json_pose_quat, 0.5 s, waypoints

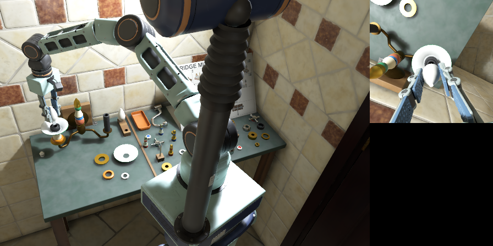R 636 196 208, 0 0 -100, -46 89 0, 33. Base. Camera -355 473 1049, 53 -52 -67, -64 -76 9
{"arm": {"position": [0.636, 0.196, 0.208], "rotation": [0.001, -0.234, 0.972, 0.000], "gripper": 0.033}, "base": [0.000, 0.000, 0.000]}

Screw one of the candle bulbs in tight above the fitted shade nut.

{"arm": {"position": [0.637, 0.196, 0.201], "rotation": [0.001, -0.233, 0.972, 0.000], "gripper": 0.030}}
